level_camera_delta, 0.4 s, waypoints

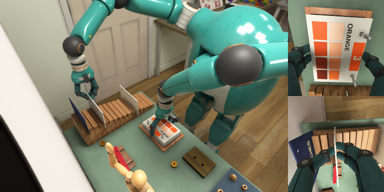R -249 527 572, 0 100 0, 79 0 62, 0, tips 0 -9 145, 12 6 146, -12 6 147. L 77 668 508, -2 100 1, -78 -1 -63, 103, tips 0 62 145, 12 -57 146, -12 -57 147. Base. Camera 1472, -1 68 73, 100 1 0

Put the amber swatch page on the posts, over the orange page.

R515437481501500499501t500526485i500482490m500480489 L499486500500500500515t500507500i500489500m500490500 B499500500
